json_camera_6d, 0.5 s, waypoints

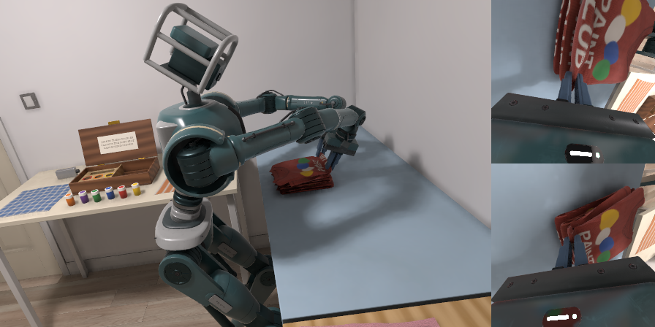R 313 9 1218, -25 81 53, -97 -23 -12, 6. L 303 -38 1336, -25 94 24, -97 -23 -13, 8. Base. Camera 1408, -15 -91 -39
{"right": {"position": [0.313, 0.009, 1.218], "rotation": [-0.026, 0.537, -0.843, -0.967, -0.228, -0.116], "gripper": 0.006}, "left": {"position": [0.303, -0.038, 1.336], "rotation": [0.063, 0.267, -0.962, -0.965, -0.228, -0.127], "gripper": 0.008}, "base": [0.000, 0.000, 0.000]}

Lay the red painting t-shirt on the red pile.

{"right": {"position": [0.313, 0.010, 1.218], "rotation": [-0.026, 0.534, -0.845, -0.968, -0.226, -0.113], "gripper": 0.015}, "left": {"position": [0.304, -0.038, 1.337], "rotation": [0.062, 0.263, -0.963, -0.967, -0.222, -0.123], "gripper": 0.016}, "base": [0.000, 0.000, 0.000]}
